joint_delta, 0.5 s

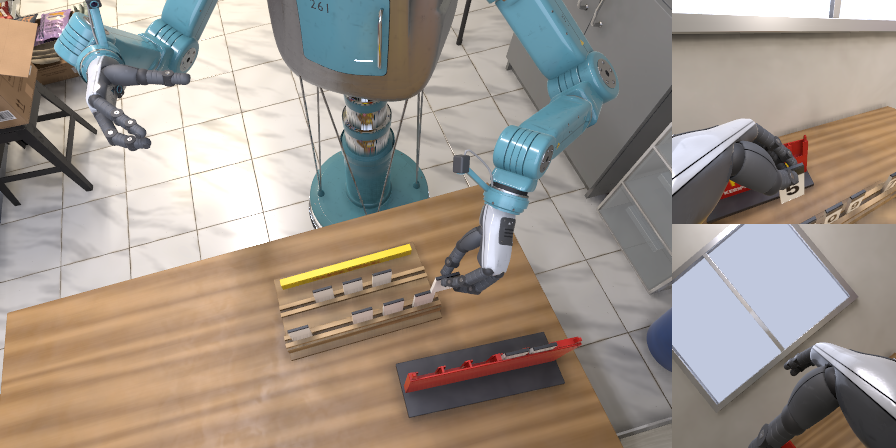R joints 49 20 -10 100 82 -57 52, 552 -85 485, -8 100 -6, 99 9 13, 96, tips 15 -12 123, 21 106 124, 4 106 125. L joints 23 51 -9 110 41 -64 72, 551 349 232, 36 -49 -80, -81 -58 -1, 1, tips 15 -39 124, 24 -55 126, 7 -55 126. Torso joints 362. Base. Camera 849 326 940, -41 -23 -88, -37 93 -8

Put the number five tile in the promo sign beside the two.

R500500500500501500500500 L681478456221611549289499t501487496i499505497m500507497 B500500500
